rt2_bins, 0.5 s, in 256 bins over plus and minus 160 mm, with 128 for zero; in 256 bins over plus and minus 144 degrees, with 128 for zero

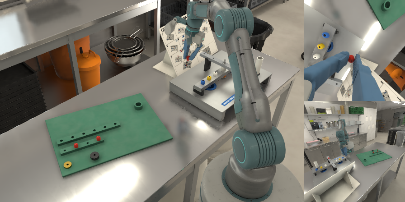R 711 -135 217, 10 6 -99, 83 55 12, 16. Base. Camera -423 582 1041, 69 -32 -64, -42 -91 1

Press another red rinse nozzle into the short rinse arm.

0 128 125 127 128 128 128 255 142 30 128
